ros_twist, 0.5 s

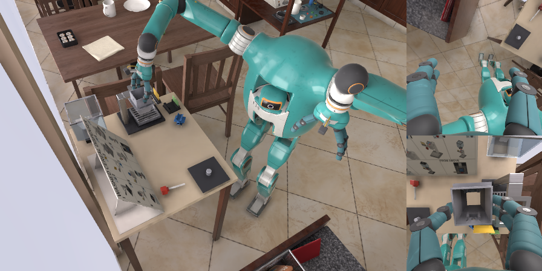R 486 -422 277, 26 -6 -96, -27 -96 -1, 63, tips 0 -43 145, 12 37 146, -12 37 147. L 392 283 482, 0 0 -100, 6 -100 0, 126, tips 0 75 145, 12 -74 147, -12 -74 147. Base. Camera 1039 362 1167, -49 -39 -78, -66 75 4

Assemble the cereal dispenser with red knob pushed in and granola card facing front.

right_twist: {linear: {x: -0.134, y: -0.165, z: 0.057}, angular: {x: 0.01, y: 0.00, z: -0.10}}
right_gripper: {position: 0.048}
right_thumb: {thumb_x: 0.000, thumb_y: 0.000, thumb_z: 0.000}
right_index: {index_x: 0.000, index_y: 0.000, index_z: 0.000}
right_middle: {middle_x: 0.000, middle_y: 0.000, middle_z: 0.000}
left_twist: {linear: {x: 0.000, y: 0.000, z: 0.000}, angular: {x: 0.00, y: 0.00, z: 0.00}}
left_gripper: {position: 0.126}
left_thumb: {thumb_x: 0.000, thumb_y: 0.000, thumb_z: 0.000}
left_index: {index_x: 0.000, index_y: 0.000, index_z: 0.000}
left_middle: {middle_x: 0.000, middle_y: 0.000, middle_z: 0.000}
cmd_vel: {linear: {x: 0.000, y: 0.000}, angular: {z: 0.000}}
